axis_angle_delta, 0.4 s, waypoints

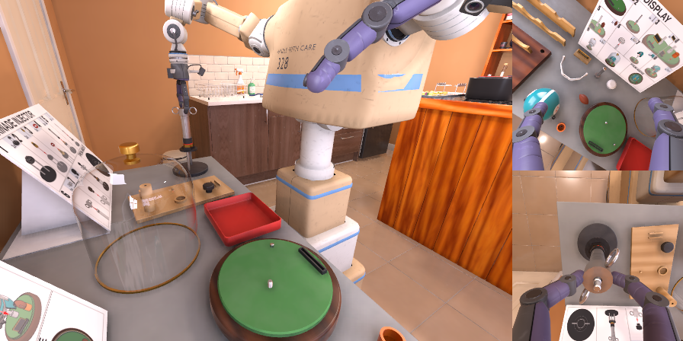R 317 -346 1018, 0 0 -100, 3 100 0, 29, tips 0 -23 145, 0 22 145. L 345 436 1114, 55 3 -83, 54 -78 33, 126, tips 0 75 146, 0 -74 147. Base. Camera 520 516 1139, -46 -80 -39, -87 50 1

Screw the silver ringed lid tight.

right position: 0.0 0.0 0.0; rotation: 0.00 0.00 -1.00 48.6; gripper: 1.4; thumb: 0.0 3.0 -1.4; index: 0.0 -4.1 -2.3
left position: 0.0 -0.1 0.0
base: 0.0 0.1 0.0
